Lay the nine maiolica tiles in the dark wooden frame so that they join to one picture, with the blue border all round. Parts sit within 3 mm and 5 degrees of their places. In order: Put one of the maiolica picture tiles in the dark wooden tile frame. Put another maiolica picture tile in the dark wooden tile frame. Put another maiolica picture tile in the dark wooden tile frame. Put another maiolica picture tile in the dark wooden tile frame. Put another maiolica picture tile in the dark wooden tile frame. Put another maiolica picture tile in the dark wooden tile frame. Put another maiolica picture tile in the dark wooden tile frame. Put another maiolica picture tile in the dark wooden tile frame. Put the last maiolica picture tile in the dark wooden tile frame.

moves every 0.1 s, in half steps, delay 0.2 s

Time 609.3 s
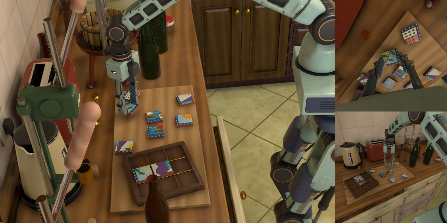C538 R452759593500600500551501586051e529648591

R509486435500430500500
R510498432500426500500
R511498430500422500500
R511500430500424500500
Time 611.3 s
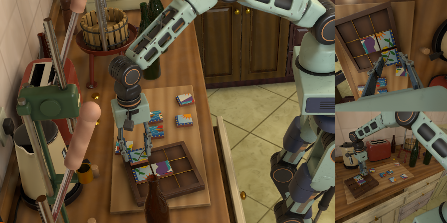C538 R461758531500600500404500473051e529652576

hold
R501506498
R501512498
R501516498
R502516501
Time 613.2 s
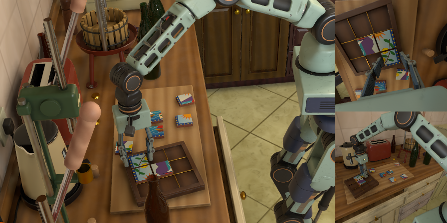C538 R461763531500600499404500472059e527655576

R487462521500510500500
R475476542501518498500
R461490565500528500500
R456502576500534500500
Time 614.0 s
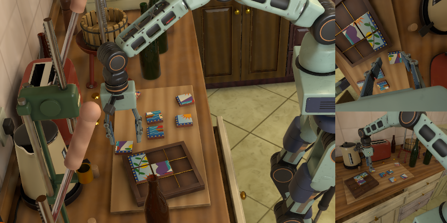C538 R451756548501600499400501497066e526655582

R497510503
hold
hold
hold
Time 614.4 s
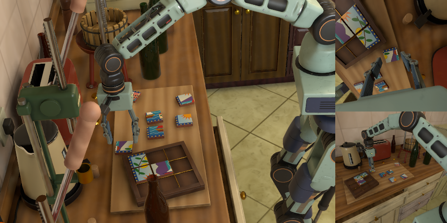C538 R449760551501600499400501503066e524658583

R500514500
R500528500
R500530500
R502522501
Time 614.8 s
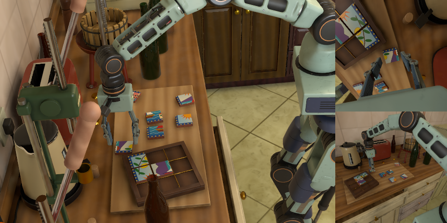C538 R449762551501600499400501503066e524658583

R499512502
R499504502500500500477
R500500500
R501500498
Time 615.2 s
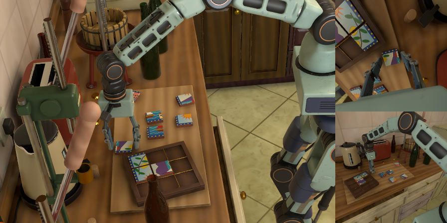C538 R449766551501600499400501503066e523661583

hold
hold
R501472498500500500490
R501446498500504500490
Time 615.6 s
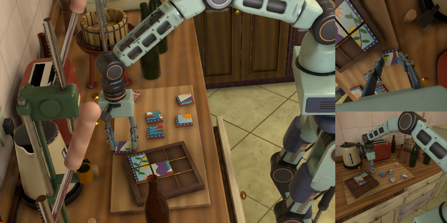C538 R449766551501600499400501503052e523661583

R508436496499522502500
R515444492499542502500
R519462487499560502500
R525482483499572502500
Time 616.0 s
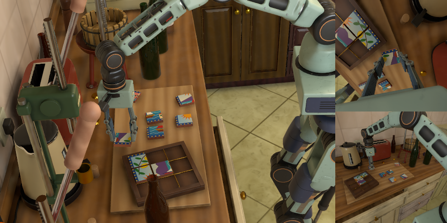C538 R450756550500600499401500515051e525655583

R527496484497578501500
R527498484497580501500
R526498485496580501500
R527500484496580501500
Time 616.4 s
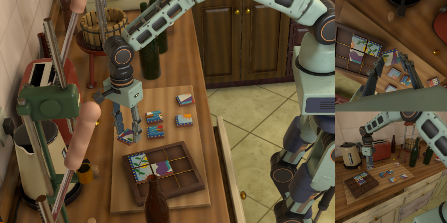C538 R456752547498600499424499565051e531647580

R527500484496580501500
R525498483497580501500
R527498484496578501500
R527500484496580501500
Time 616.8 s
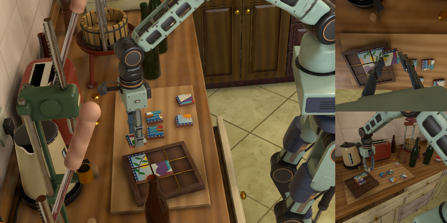C538 R461752544496600498476501597051e536641575

R526500485496580501500
R527498484494580500500
R527500484494578500500
R526500485494580500500
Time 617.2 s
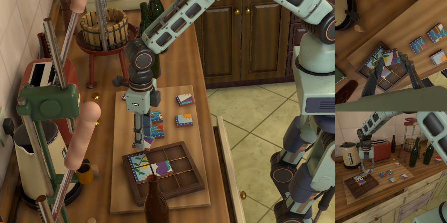C538 R467752540494600498536504593051e542637568

R527502484494582500500
R526504485494576500500
R521512488496562501500
R516520491496546499500
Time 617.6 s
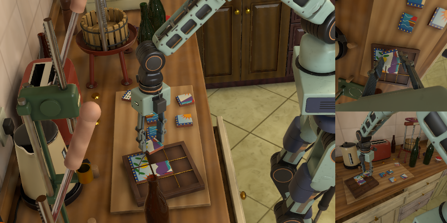C538 R473752537492600497583508556051e548634563

R506520494498526499500
R503516499498512499500
R503508499
hold
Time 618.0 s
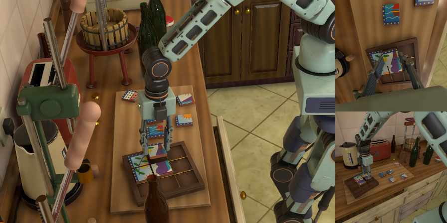C538 R476756535491600497595509529051e551635558

R500500500
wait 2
R500506500
R500512500502502501500
R500514500
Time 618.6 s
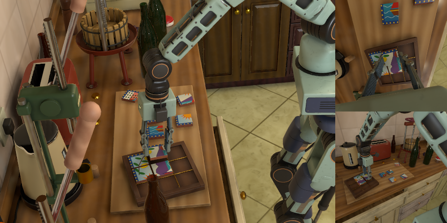C538 R476757535491600497596509528051e550635558

R500514500500500500500
R500512500
R500510500
hold
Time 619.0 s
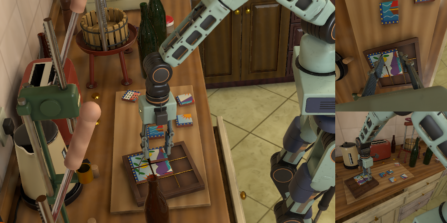C538 R476760535491600498596509527051e549637557

R500502500
hold
hold
R500500500500500500510
R500500500500500500508
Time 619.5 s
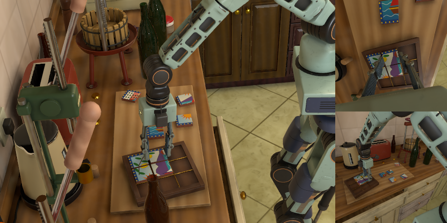C538 R476762535491600498596509527051e549637557

hold
hold
hold
hold
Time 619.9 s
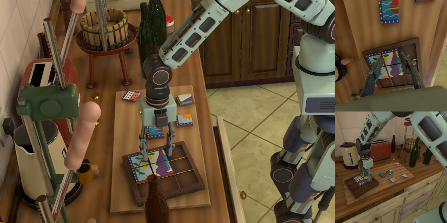C538 R476762535491600498596509527059e549637557

R500482500
R499464504500500500507
R499462523
R497474547501502498500
R494488570499504496500
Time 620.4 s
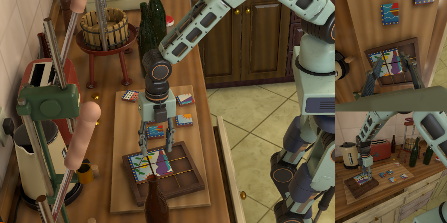C538 R476756536491600498596509527063e550636557

R493496584500504494500
R496500589502504494500
R494500589501506496500
R493500590501506496500
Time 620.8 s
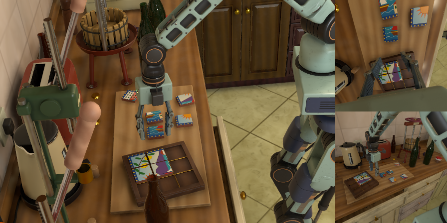C538 R474754552494600498597506525066e549632565

R492502592502504494500
R493502590502504494500
R494506587501504496500
R496516570501504496500
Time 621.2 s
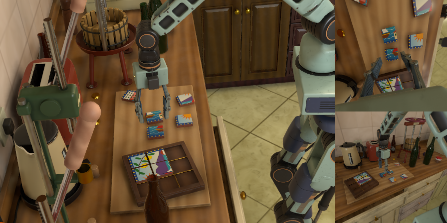C538 R473754572498600499598502521066e546632573

R496526549
R497526528
R500520513
R501510504502502501500
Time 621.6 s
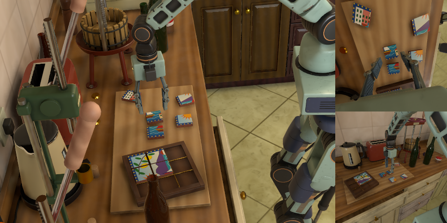C538 R472758586500600499598500519066e542634579

hold
hold
hold
R501514498
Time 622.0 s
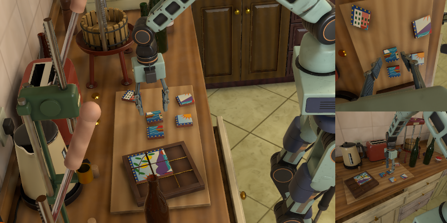C538 R472760587500600500598500518066e541635579

R501528498
R498530499
R497522501
R500512500
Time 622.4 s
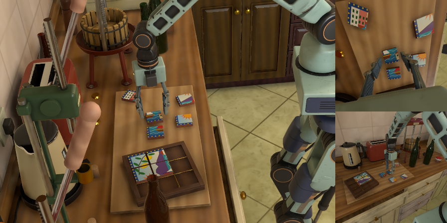C538 R472764586500600500598500518066e539636579

R500504500500500500477
R500500500
R499500502
hold
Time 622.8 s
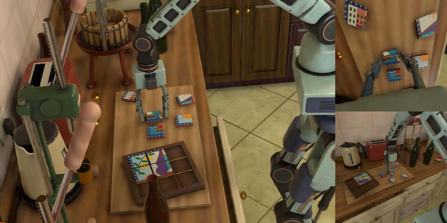C538 R472766587500600500598500518062e538638579

hold
hold
hold
hold
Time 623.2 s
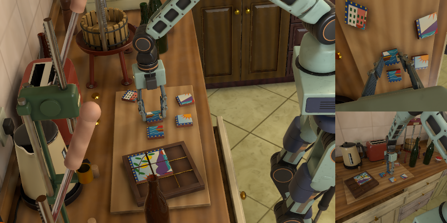C538 R472766587500600500598500518051e538638579

R500474500
R501446496500498500500
R509436478500482500500
R517444455500464500500
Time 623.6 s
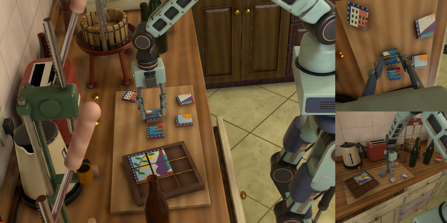C538 R471763587500600500598500518051e539637579

R523464430500446500500
R528486415501436498500
R530498409501430498500
R530500409500430500500
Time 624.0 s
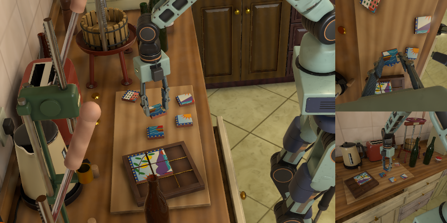C538 R476753575500600500588500548051e546630578

R529500413498432499500
R530500411498430499500
R530500409498430499500
R530500409500430500500
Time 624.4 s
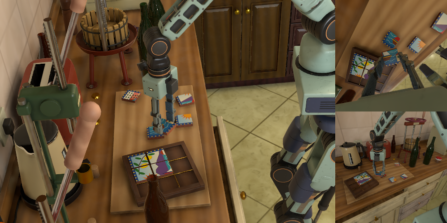C538 R483753555500600500551500586051e549628574

R530502411500430500500
R529504413498432499500
R523512430498446499500
R516520451500462500500
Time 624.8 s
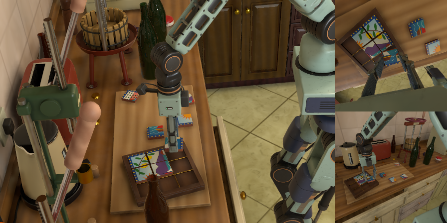C538 R489753535500600500498500600051e551629569

R508520471498478499500
R503516486497490501500
hold
R502502501500500500500
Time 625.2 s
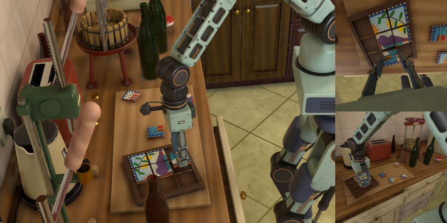C538 R492757526501600500473501596051e549632565

hold
hold
R500506500
R501512498
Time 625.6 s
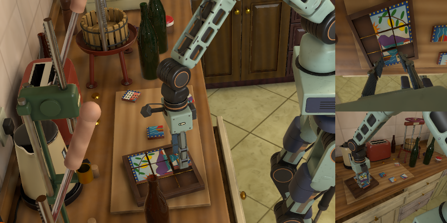C538 R493758525500600499472501596051e549632565

R501514498
R500514500
R501514503
R500512500
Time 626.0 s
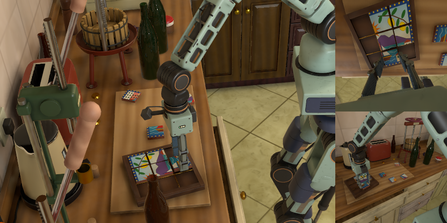C538 R493760525500600499473501596051e548633565

R500506500
hold
hold
R500502500500500500510
R500502500500500500508
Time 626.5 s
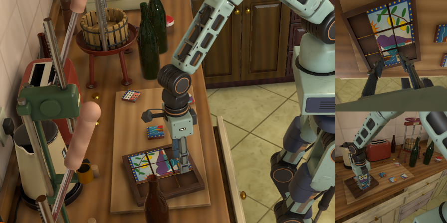C538 R493762525500600499473501596051e547634564

hold
hold
hold
hold
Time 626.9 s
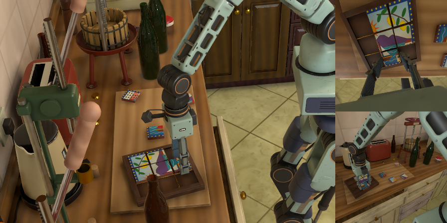C538 R493763525500600500473501596059e547635564

R500480500
R499462504500500500507
R490462524500504500500
R478476547500506500500
R466488571500510500500
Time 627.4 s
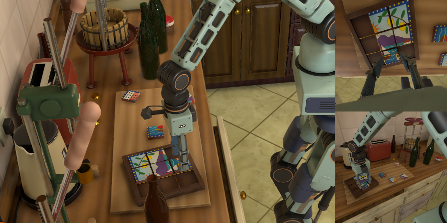C538 R493758526500600499473501596060e549632565

R463496585501512498500
R459500592502512501500
R456500593502512501500
R459502592500512500500
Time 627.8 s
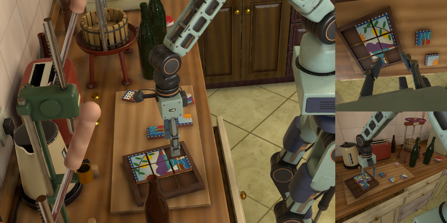C538 R486755540501600499479501598066e548631572

R460506590500512500500
R468514571500510500500
R476522553502508501500
R486520529
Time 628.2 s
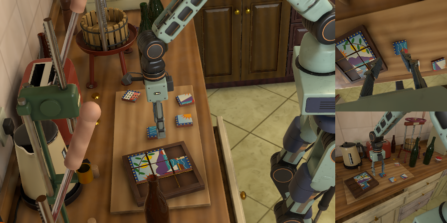C538 R477755560500600499488501599066e544632580

R494516511
R499510504
hold
R500500500
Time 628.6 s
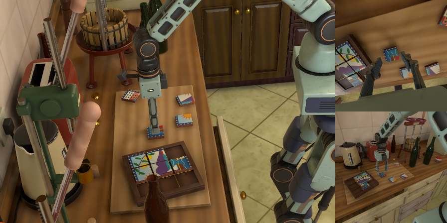C538 R473760567500600500492500600066e540634583

hold
R501502498
R501514498
R500528500
R500530500
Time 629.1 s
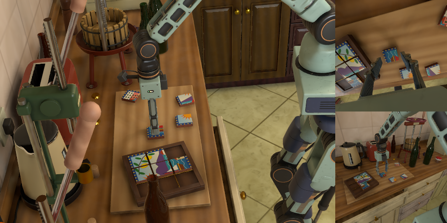C538 R473760568500600500492500600066e540635583

R500522500498500499500
R500510500
R500504500500500500477
R500502500
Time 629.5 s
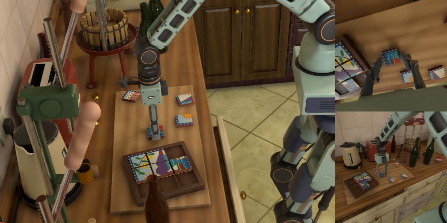C538 R473766567500600500492500600066e538637583

R498500499
hold
hold
R500500500
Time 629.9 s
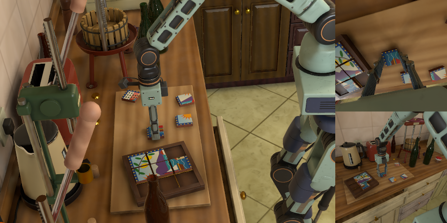C538 R473766567500600500492500600052e537638583

hold
hold
hold
R500472500
R501446496500496500500
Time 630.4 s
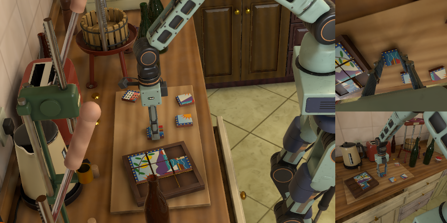C538 R473766567500600500492500600051e537638583

R509436480500480500500
R518446460500462500500
R527466437500444500500
R532484422500432500500
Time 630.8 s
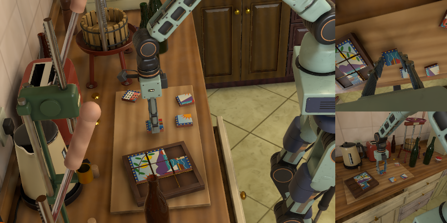C538 R474757566500600500485500599051e541633583

R534498416501426498500
R533500418501426498500
R533500420500428500500
R533500418498428499500
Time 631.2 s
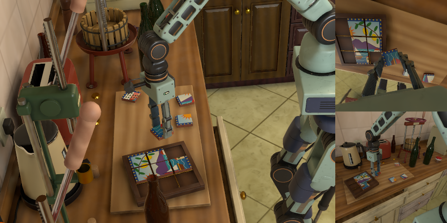C538 R481753550500600500440500580051e545631580

R533500418498428499500
R533500418498426499500
R533500418500426500500
R532504424500430500500
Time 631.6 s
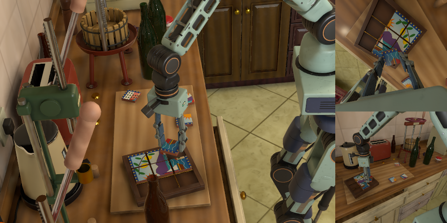C538 R488753532501600500406501535051e545632576

R527514437498444499500
R518520453497460501500
R511520474497476501500
R506516489500490500500
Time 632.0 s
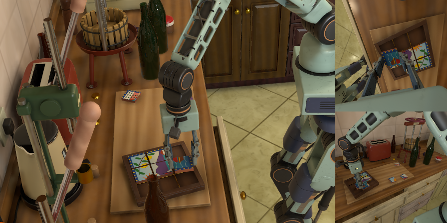C538 R495754515501600500401501484051e543636571

hold
R498502499500500500500
hold
hold
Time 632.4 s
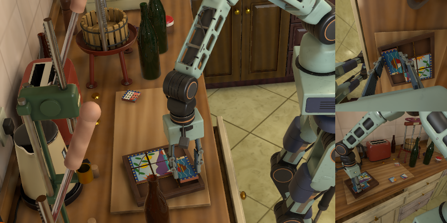C538 R497758512501600500404501473051e542638569

R500506500
R500512500
R500514500
R500514500
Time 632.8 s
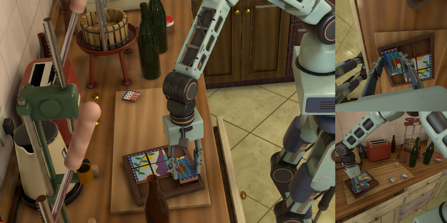C538 R497759512501600500404500473051e541638569

R500514500500498500500
R500512500
hold
R501500498
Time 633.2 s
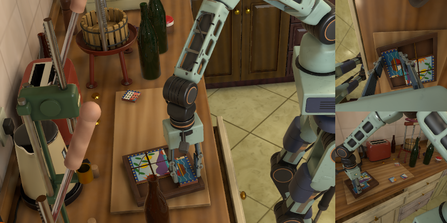C538 R497762512501600500404501472051e540640568

hold
hold
R500500500500500500510
R500500500500500500508
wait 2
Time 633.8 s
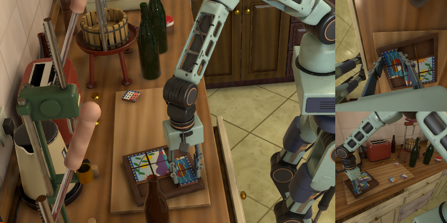C538 R497762511501600500404501472052e540640568

hold
hold
R500482500
R501464504500502500507
R501462528
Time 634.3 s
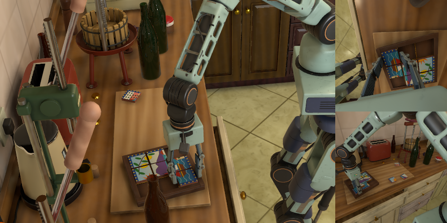C538 R497762511501600500404501472059e540640568

R501474553500504500500
R499488578500506500500
R498498594501508498500
R499500599501508498500
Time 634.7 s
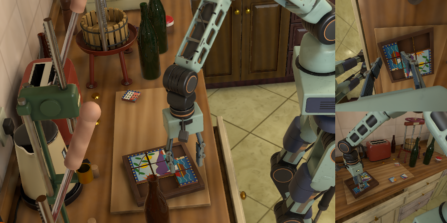C538 R497755517500600499403500474066e543635572

R500500601500508500500
R501500604502508501500
R501500599503508499500
R500502601501508498500
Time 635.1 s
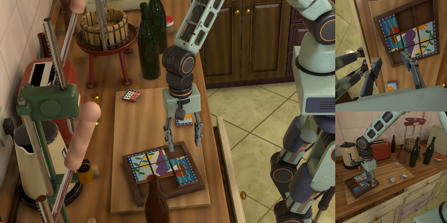C538 R496755539500600499402500480066e547628584

R501500599500508500500
R500502601502508501500
R499506597502508501500
R501514580501506498500
